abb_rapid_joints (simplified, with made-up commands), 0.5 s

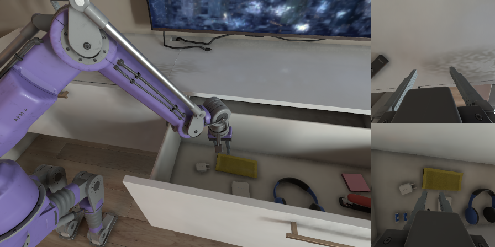R joints 52 56 141 6 72 -52, 288 -681 551, 9 -19 -98, -1 -98 19, 29. L joints -25 29 82 -5 80 25, 508 -70 907, 0 0 -100, 0 -100 0, 80. Torso joints 191. Camera -161 -651 1208, 64 17 -75, 21 -98 -4
T_ROB_R: MoveAbsJ [52.3,55.9,141.4,6.2,71.6,-52.3], v10, fine, tool0;
T_ROB_R: g_MoveTo 29.1;
T_ROB_L: MoveAbsJ [-25.1,29.2,81.9,-4.6,80.3,25.5], v10, fine, tool0;
T_ROB_L: g_MoveTo 80.0;
Set_torso [191.3];

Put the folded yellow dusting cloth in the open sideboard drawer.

T_ROB_R: MoveAbsJ [55.5,38.6,130.9,7.1,71.4,-55.6], v300, fine, tool0;
T_ROB_R: g_MoveTo 43.6;
